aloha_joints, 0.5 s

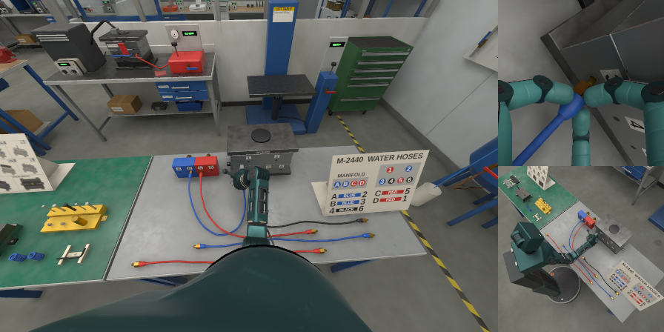R joints -9 18 89 37 -90 43, 593 164 59, 68 23 -69, 60 -72 36, 15, tips 0 -17 136, 11 6 136, -15 9 136. Torso joints 728. Base. Camera 104 17 767, 61 14 -78, 22 -98 0
[-0.152, 0.322, 1.553, 0.653, -1.573, 0.743, 0.10, 0.000, -0.017, 0.136, 0.011, 0.006, 0.136, -0.015, 0.009, 0.136, 0.728, 0.000, 0.000, 0.000]

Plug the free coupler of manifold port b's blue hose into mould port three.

[-0.153, 0.338, 1.527, 0.652, -1.562, 0.736, 0.00, 0.000, -0.006, 0.128, 0.007, 0.004, 0.133, -0.002, -0.003, 0.124, 0.728, 0.000, 0.000, 0.000]
